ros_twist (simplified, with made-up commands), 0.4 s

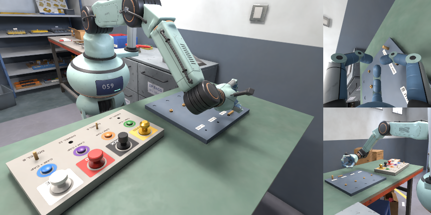R 587 277 103, -17 94 -30, 6 -29 -96, 17, tips 0 -19 130, 13 8 129, -13 7 129. Base. Camera 922 -316 383, -70 53 -47, 59 81 4

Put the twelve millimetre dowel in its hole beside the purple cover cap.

twist: {linear: {x: -0.013, y: 0.075, z: 0.003}, angular: {x: -0.69, y: -0.14, z: 0.00}}
gripper: {position: 0.028}
thumb: {thumb_x: 0.000, thumb_y: 0.000, thumb_z: 0.000}
index: {index_x: 0.000, index_y: 0.000, index_z: 0.000}
middle: {middle_x: 0.000, middle_y: 0.000, middle_z: 0.000}
cmd_vel: {linear: {x: 0.000, y: 0.000}, angular: {z: 0.000}}
